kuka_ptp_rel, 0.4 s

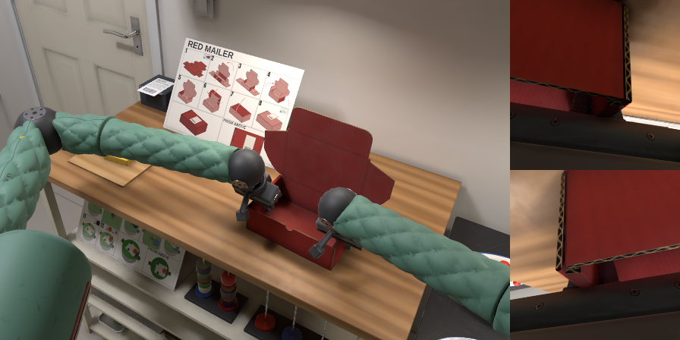R joints 112 44 -111 117 73 -71 79, 774 -156 24, 48 -2 -88, 4 100 0, 10. L joints 98 39 -94 114 68 -81 76, 781 74 24, 48 -2 -88, 4 100 0, 10. Torso joints 462. Base. Camera -3 -335 817, 69 39 -61, 52 -85 4

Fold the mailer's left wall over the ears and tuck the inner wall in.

R: PTP_REL {A1 0.02, A2 0.13, A3 -0.01, A4 0.31, A5 -0.22, A6 -0.06, A7 0.23}
R: GRIP(9.2)
L: PTP_REL {A1 -0.03, A2 0.01, A3 -0.01, A4 0.22, A5 -0.19, A6 -0.05, A7 0.23}
L: GRIP(8.6)
SET_torso({t1 1.4})
